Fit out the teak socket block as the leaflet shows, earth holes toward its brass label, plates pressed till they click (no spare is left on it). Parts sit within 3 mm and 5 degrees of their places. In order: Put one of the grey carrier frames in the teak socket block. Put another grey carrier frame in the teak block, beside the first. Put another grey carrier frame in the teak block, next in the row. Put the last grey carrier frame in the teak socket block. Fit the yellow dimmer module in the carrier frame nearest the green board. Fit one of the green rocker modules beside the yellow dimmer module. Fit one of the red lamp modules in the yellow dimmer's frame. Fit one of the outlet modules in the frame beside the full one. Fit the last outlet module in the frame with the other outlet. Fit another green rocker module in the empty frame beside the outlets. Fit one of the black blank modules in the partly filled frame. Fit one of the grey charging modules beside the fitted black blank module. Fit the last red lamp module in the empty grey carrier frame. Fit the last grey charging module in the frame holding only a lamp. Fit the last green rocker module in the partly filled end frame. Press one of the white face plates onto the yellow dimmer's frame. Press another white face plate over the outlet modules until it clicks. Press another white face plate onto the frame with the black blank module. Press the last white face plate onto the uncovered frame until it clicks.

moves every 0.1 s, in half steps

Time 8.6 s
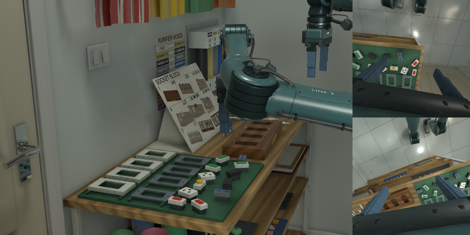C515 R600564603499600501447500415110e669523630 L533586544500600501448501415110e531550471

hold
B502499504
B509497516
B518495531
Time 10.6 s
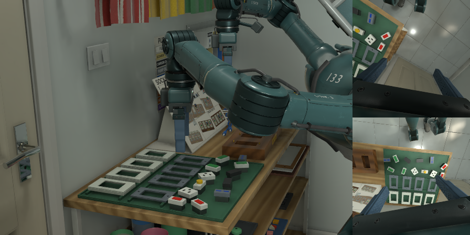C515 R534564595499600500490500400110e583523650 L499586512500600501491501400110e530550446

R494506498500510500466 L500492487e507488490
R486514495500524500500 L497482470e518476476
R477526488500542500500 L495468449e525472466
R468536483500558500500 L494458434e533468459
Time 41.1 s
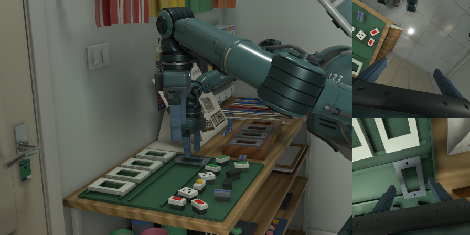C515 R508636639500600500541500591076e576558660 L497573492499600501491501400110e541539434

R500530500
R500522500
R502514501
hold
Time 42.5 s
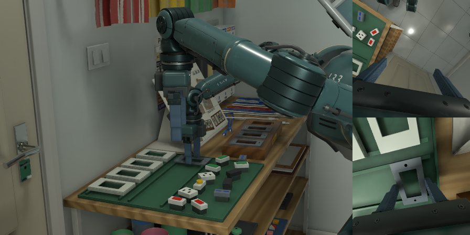C515 R509641639500600500541500591063e575560660 L497573492499600501491501400110e541539434

R502454504
R509432512
R528436533
R554462565
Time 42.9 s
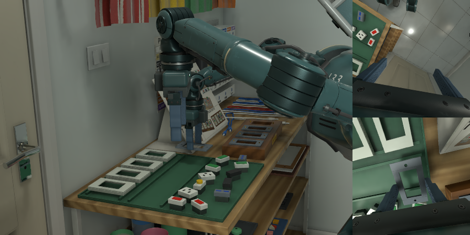C515 R511628642500600500541500591063e582557663 L497573492499600501491501400110e541539434

R572486588500498500500
R577498594
R577500594
R577500594501498498500
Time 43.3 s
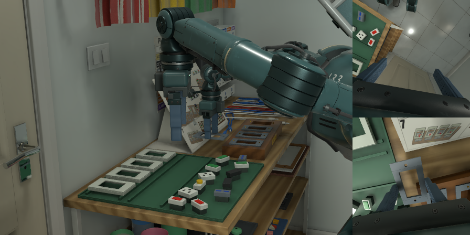C515 R526627659500600500540500591063e602562668 L497573492499600501491501400110e541539434

R577498594
R577498594500498500500
R579500596500498500500
R579500596e556528492
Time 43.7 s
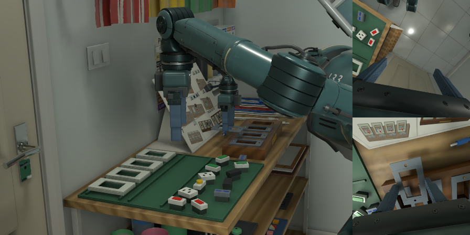C515 R546626683500600499539501592063e619568668 L497573492499600501491501400110e541539434

R577500597501498498500e550530490
R574500595e540524490
R577502594e532516491
R579500596503498500500
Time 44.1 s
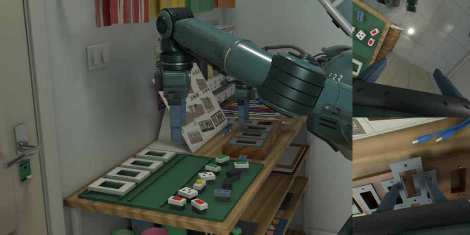C515 R563627703500600499538501592063e628574666 L497574492499600501491501400110e541539434

R577498594
R572498591
R562506578
R543516557501498498500
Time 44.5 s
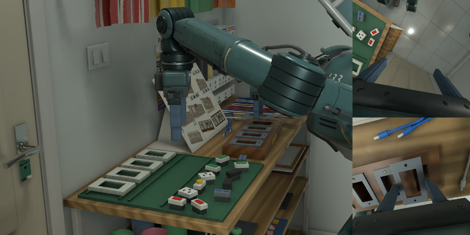C515 R579627722500600499537501593063e629573666 L497573492499600501491501400110e541539434

R525522536
R511520516
R502514504
hold
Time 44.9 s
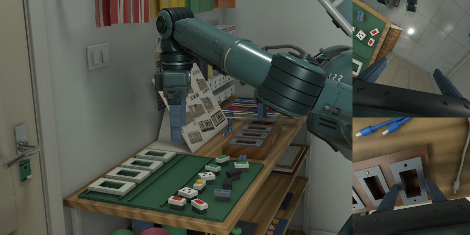C515 R583632727500600500536500593063e627572667 L497573492499600501491501400110e541539434

hold
hold
R498502499
R498506499
R500508497
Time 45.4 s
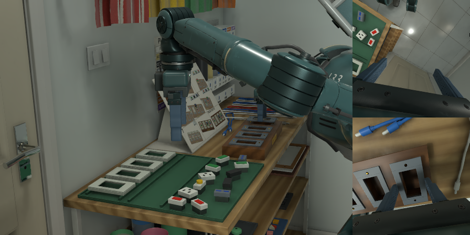C515 R583632727500600500536500593063e627572667 L497573492499600501491501400110e541539434

R500508497
R500508500
R500508500
R500508500
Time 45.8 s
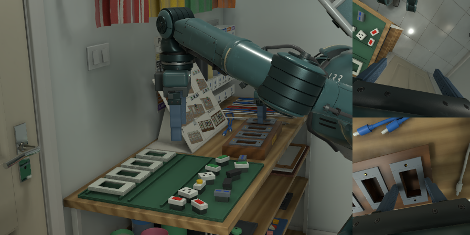C515 R583634726500600500536500593063e627572667 L497573492499600501491501400110e541539434

R500508500
R500506500
hold
hold
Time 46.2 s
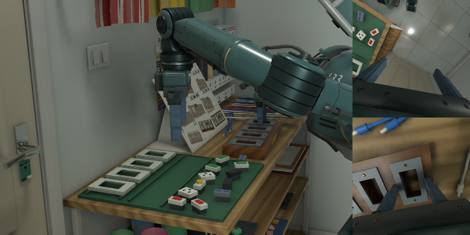C515 R583635726500600500536500593063e627572667 L497573492499600501491501400110e541539434

R500502500500500500513
hold
hold
hold
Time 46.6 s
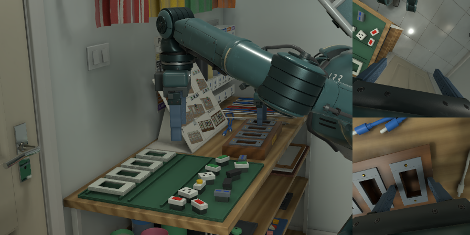C515 R583636726501600499536500593076e627572667 L497573492499600501491501400110e541539434

R500496500
R500482500
R500466497e503510500
R491450481e512510497
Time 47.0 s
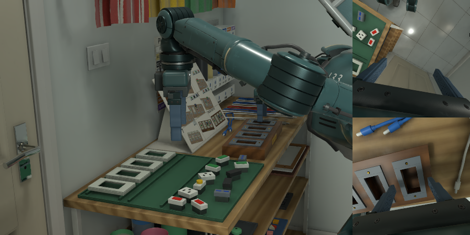C515 R583630726500600499537501593076e628573666 L497573492499600501491501400110e541539434

R478444459e522504494
R464464424e529512491
R450486396500502500500e530518490
R445500382e524514491
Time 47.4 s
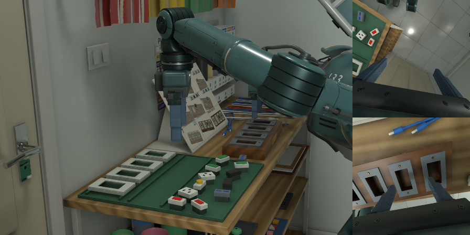C515 R574623708500600501537499593076e634576664 L497573492499600501491501400110e541539434

R447502381497502500500e511508496
R447502381e500500500
R447502381e489494504
R445502380497502500500e477492508
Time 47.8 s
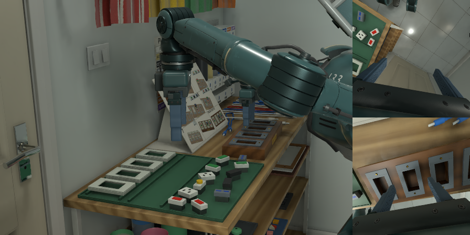C515 R562624682501600501538499592076e635576664 L497573492499600501491500400110e541539434

R443502378e464490511
R444502381
R445502382
R447502381497502500500
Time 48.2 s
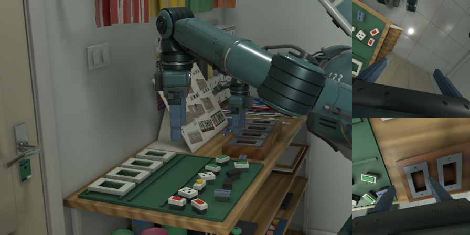C515 R549623657500600501539499592076e625572667 L497573492499600501491500400110e541539434

R446502378
R445500380497502498500
R445502382
R445502382497502500500e386450485
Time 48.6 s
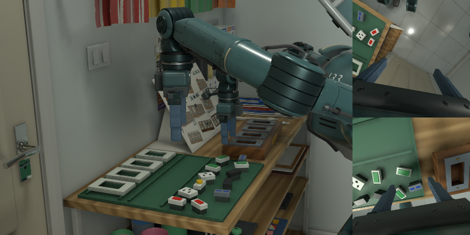C515 R538623635501600501540499592076e604562668 L497573492499600501491500400110e541539434

R447500381
R444500381500502500500
R444502381
R445502382
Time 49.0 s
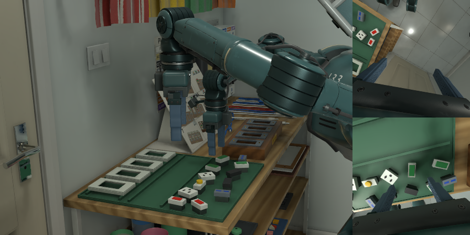C515 R524623606501600501541499591076e578553660 L497573492499600501491500400110e541539434

R445502382497502500500e392476427
R448502389
R452504400
R466518425
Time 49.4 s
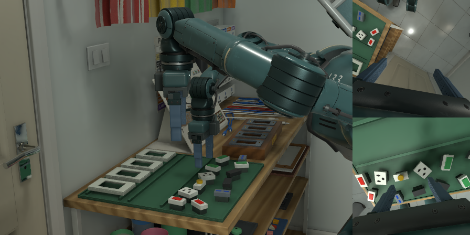C515 R514624583501600500542499591076e556550644 L497573492499600501491500400110e541539434

R477530451
R489532477
R496524492
R498512499
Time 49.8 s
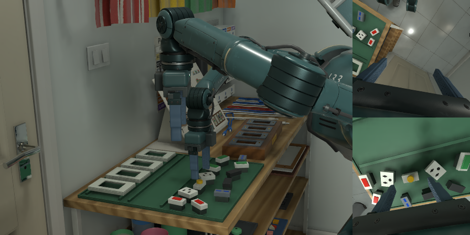C515 R512630578501600500542500591076e550553638 L497573492499600501491500400110e541539434

hold
hold
R497512500502502501479
R494524501
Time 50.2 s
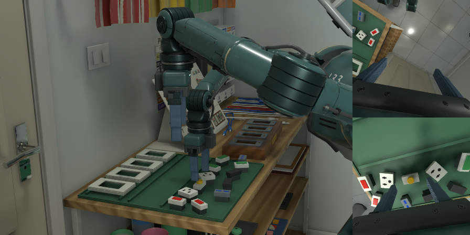C515 R511632578500600501542499591066e550553638 L497573492499600501491501400110e541539434

R494532501
R497534500
R500528500
R500518500
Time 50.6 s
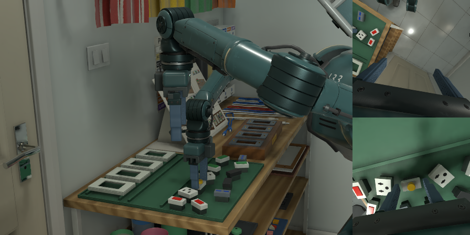C515 R511638578500600501542499591055e549557637 L497573492499600501491501400110e541539434

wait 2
R500500500
hold
R500500500500500500460
R500500500500500500460
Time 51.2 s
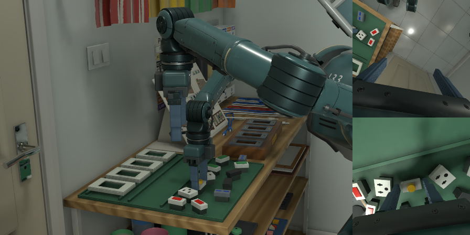C515 R510639578500600501542500591049e548557637 L497573492499600501491501400110e541539434

R500500500500500500460
R500500500500500500460
R500498500500500500490
R500482500500500500490
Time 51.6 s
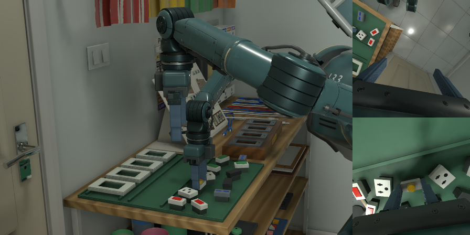C515 R511638579500600501542499591043e548557637 L497573492499600501491501400110e541539434

R500462500500500500490e506478505
R502434504e514462511
R508416513e524454518
R529432549500498500500
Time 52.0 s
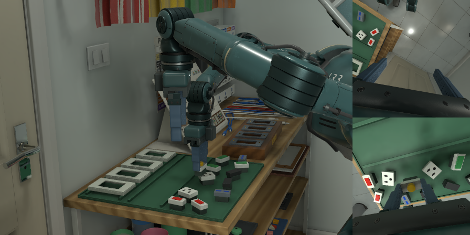C515 R512624581499600501542500591043e552550639 L497574492499600501491501400110e541539434

R551460585
R564484605498498499500
R567496607
R569500608501498498500
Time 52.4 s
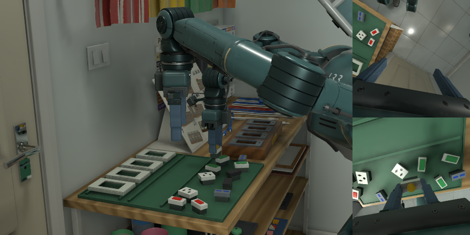C515 R526620604499600500541501591043e572551657 L497573492499600501491501400110e541539434

R569500611501496498500
R568502610
R568502610502498501500
R568502613503496500500
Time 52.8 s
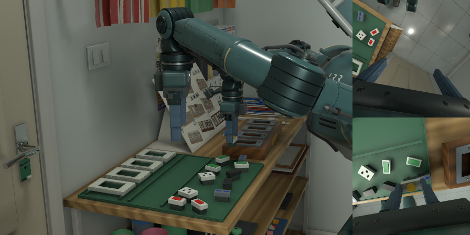C515 R542620628499600500539501592043e602561668 L497573492499600501491501400110e541539434

R567500612501496498500
R567500612e617560490
R567502612503498500500e607564480
R561504600
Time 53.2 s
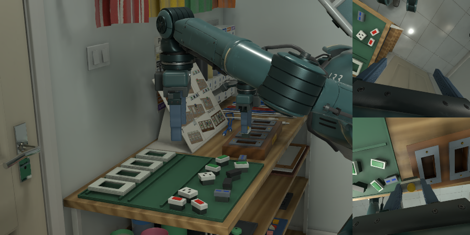C515 R557620651499600500537501593043e628574666 L497573492499600501491501400110e541539434

R550506584501498498500
R532524554501498498500
R515540526
R506538509
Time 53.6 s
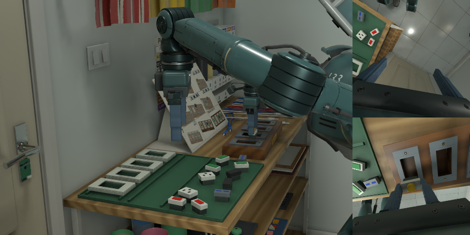C515 R563626661500600500536500593043e637578663 L497573492499600501491501400110e541539434

R500524503
R500512500
R500504500
hold
hold
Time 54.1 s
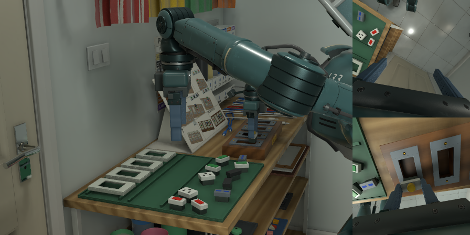C515 R563629661500600500536500593043e638578663 L497573492499600501491501400110e541539434

R500500500
R500504500
R499508502501502498500
R499508502
R498508499500500500500e500504500
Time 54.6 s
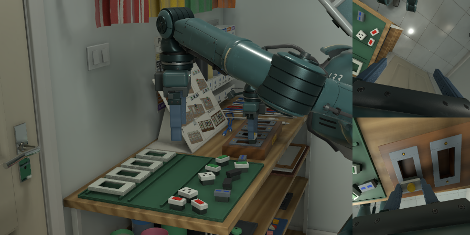C515 R563630661500600501537499593043e637578663 L497573492499600501491501400110e541539434

R501510498e501506498
R500510500e501506498
R500510500
R500510500
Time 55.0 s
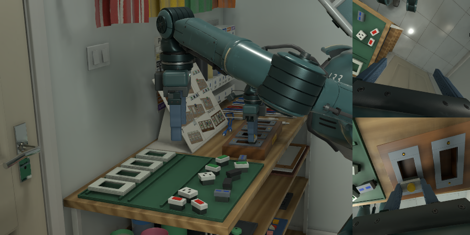C515 R563632661500600500537500593043e638579663 L497573492499600501491501400110e541539434

R503510500
R503508500
hold
R500502500
hold
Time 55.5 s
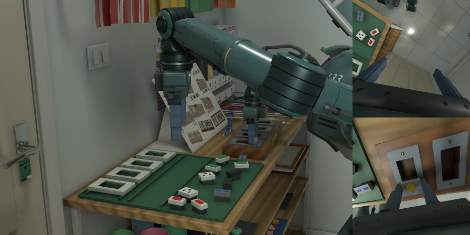C515 R563634661500600501537499593043e638579662 L497573492499600501491501400110e541539434

hold
R500502500500500500513
hold
hold
hold
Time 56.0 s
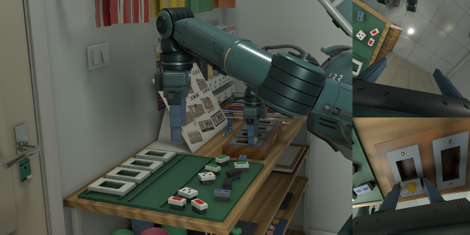C515 R563634661500600501537499593056e638579662 L497573492499600501491501400110e541539434

R500492500
R497478500
R492462494500504500500
R484450485500508500500
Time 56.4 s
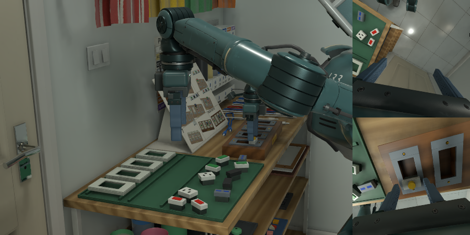C515 R562629661500600501538499593056e637578663 L497573492499600501491501400110e541539434

R465458464500516500500
R439480438500528500500
R423498423498536499500
R419502418498538499500
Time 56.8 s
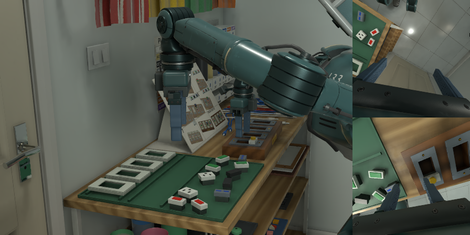C515 R552624651500600501552499586056e622570668 L497573492499600501491500400110e541539434

R426502422500538500500
R432504430499534502500
R449516447499526502500e426464492
R467528468499516502500
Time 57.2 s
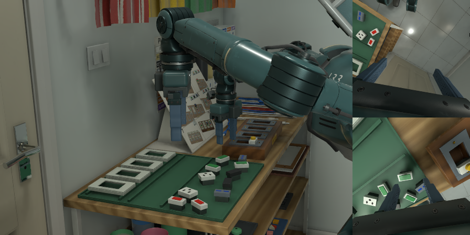C515 R535625634500600500573499568056e601560668 L497574492499600501491500400110e541539434

R484528485
R495524494500502500500
R498514499
hold
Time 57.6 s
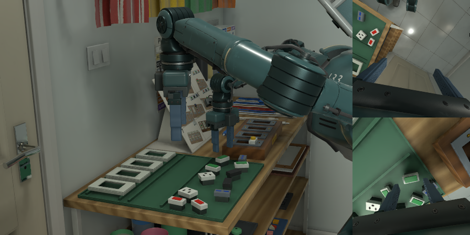C515 R533630632500600501576500565056e597559667 L497573492499600501491501400110e541539434

hold
hold
R500500500
R500502500
R499512502
